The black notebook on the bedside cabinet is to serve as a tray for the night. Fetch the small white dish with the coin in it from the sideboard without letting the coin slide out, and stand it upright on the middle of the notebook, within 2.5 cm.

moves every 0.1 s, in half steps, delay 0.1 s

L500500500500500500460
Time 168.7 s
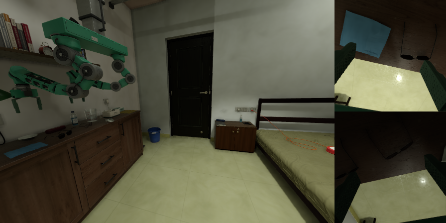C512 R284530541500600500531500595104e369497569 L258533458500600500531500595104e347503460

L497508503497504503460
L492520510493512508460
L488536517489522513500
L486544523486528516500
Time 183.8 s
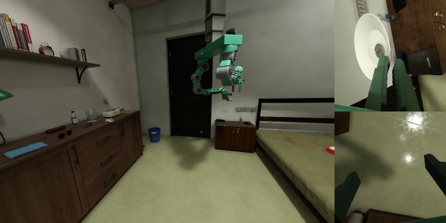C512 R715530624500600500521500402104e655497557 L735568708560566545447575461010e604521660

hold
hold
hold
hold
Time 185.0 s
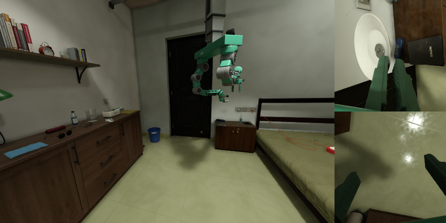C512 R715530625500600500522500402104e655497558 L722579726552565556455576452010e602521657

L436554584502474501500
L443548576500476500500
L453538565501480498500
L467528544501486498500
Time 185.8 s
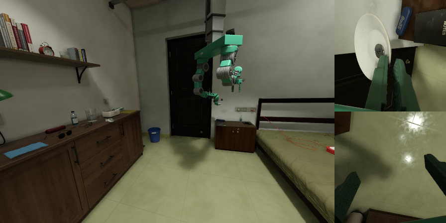C512 R715530625500600500522500402104e655497558 L709590743541565564465576446010e606523654

hold
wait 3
R500506500 L500504500
R500514500e500514500 L500512500e500512500
R500526500e500526500 L500524500e498526499
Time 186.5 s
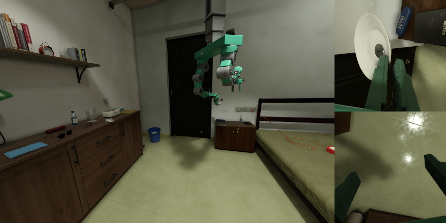C512 R715531625500600500522500402104e655498558 L709591743541565564465576446010e606524654

R500534500e500536500 L500536500e498538499
R500544500e500542500 L500544500e500542500
R500552500e500550500 L500552500e502544501
R500554500e500550500 L500552500e502546501
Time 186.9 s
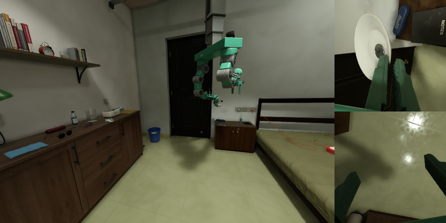C512 R715539625500600500522500402104e655506558 L709598743541565564465576446010e606531655

R500548500e500548500 L500548500e500546500
R500544500e500544500 L500542500e500546500
R500542500e500544500 L500542500e500544500
R500546500e500544500 L499544502e500544500
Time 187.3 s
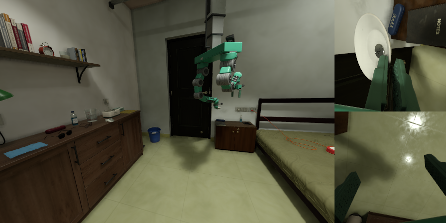C512 R715548625500600500522500402104e655515558 L709608743541565564465576446010e606540655

R500544500e500544500 L499544502e500544500
R500546500e500546500 L500544500e500544500
R502544501e500544500 L500542500e500544500
R500544500e500544500 L500542500e500544500
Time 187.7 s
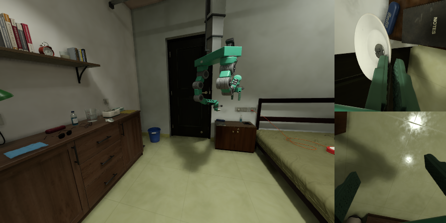C512 R715557625500600500522500402104e655524558 L709617743541565564465576446010e606549655

R500540500e500542500 L500540500e500544500
R500544500e500544500 L502544501e500544500
R500544500e500544500 L500542500e500544500
R500546500e500544500 L500544500e500544500
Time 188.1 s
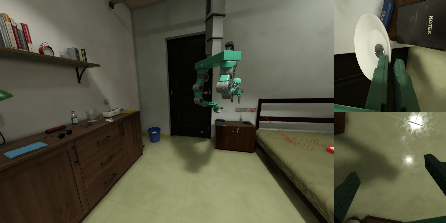C512 R715567625500600500522500402104e655533558 L709626743541565564465576446010e606558655

R500540500e500542500 L500540500e498544499
R500542500e502544501 L500542500e500544500
R500542500e502542501 L500540500e500544500
R499544502e500544500 L500544500e500544500
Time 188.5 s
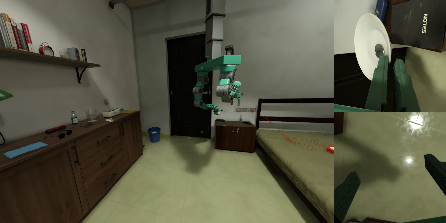C512 R715575625500600500522500402104e655541558 L709635743541565564465576446010e606566655

R499544502e500544500 L500544500e500544500
R500544500e500544500 L500544500e500544500
R502544501e500544500 L502542501e500544500
R500540500e500542500 L500540500e498544499
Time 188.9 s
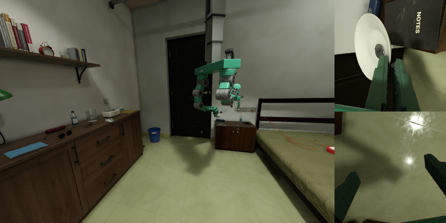C512 R715584625500600500522500402104e655550558 L709643743541565564465576446010e606575655

R500534500e502538501 L500534500e499542497
R500524500e502530501 L499524502e497534497
R500514500 L499512502e496522499
Le498508499
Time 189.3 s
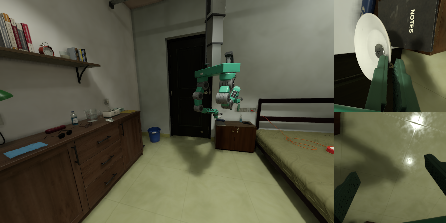C512 R715589625500600500522500402104e655556558 L709649743541565564465576445010e606582654

hold
hold
hold
hold
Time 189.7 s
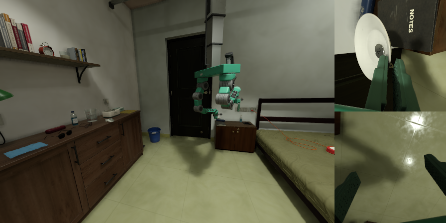C512 R715589625500600500522500402104e655556558 L709649743541565564465576446010e606582654

L511508506
L522516511
L539528521498500499500
L552538528
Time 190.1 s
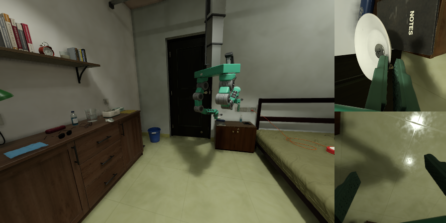C512 R715589625500600500522500402104e655556558 L714653746541565564465576445010e610583657

L564548536497500501500
L570556538497500501500
L560560530495500503500
L540564519495500503500
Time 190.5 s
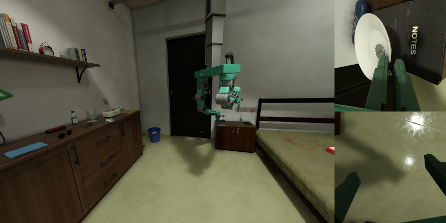C512 R715589625500600500522500402104e655556558 L725662752540567563464574444010e625585666

L516558508495500503500
L502550501497500503500
L498534499497500501500
L500524500
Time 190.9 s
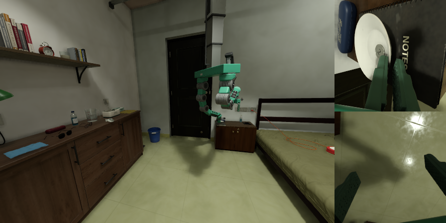C512 R715589625500600500522500402104e655556558 L727672753539569561463572442010e631585670

L502516501
L500516500
hold
hold
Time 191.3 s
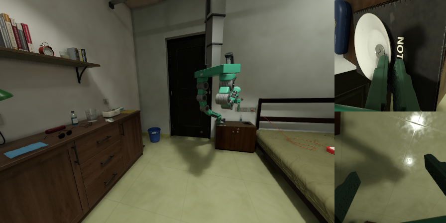C512 R715589625500600500522500402104e655556558 L728674753540568561463573442010e632586671

hold
L497506497497500501511
hold
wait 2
L500502500497500501500
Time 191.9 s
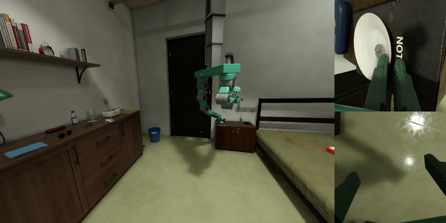C512 R715589625500600500522500402104e655556558 L728675753539569561463573442016e632586671

hold
L497504497499500502520
L491496489500500500500
L484488478
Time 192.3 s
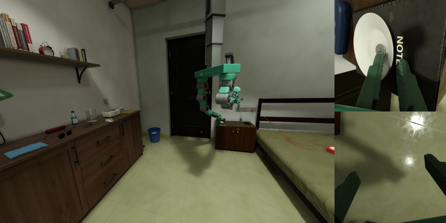C512 R715589625500600500522500402104e655556558 L728673753539569561463572442028e631586670

L477478467
L472466463
L477434461
L472418457
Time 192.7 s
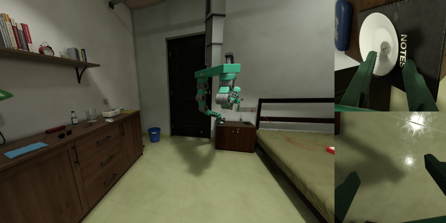C512 R715589625500600500522500402104e655556558 L723666746539569560463572442040e623586665

L469410452
L469418454
L476434465
L487456477
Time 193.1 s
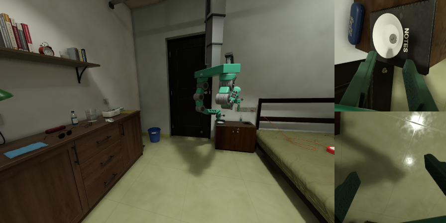C512 R715589625500600500522500402104e655556558 L718651738539569560463572442040e610583659

L495478490
L499492497
hold
hold
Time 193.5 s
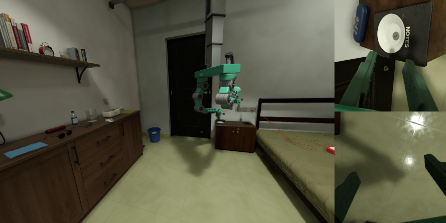C512 R715589625500600500522500402104e655556558 L717647736539569560463572442040e609583658

hold
hold
hold
hold
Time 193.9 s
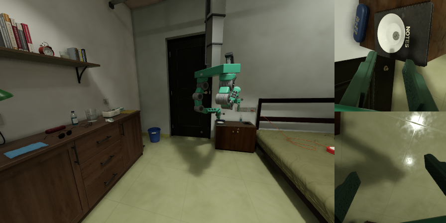C512 R715589625500600500522500402104e655556558 L717647736539569560463572442040e609583658

hold
hold
hold
hold
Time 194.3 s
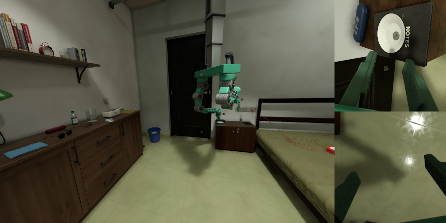C512 R715589625500600500522500402104e655556558 L717647736539569560463572442040e609583658

done
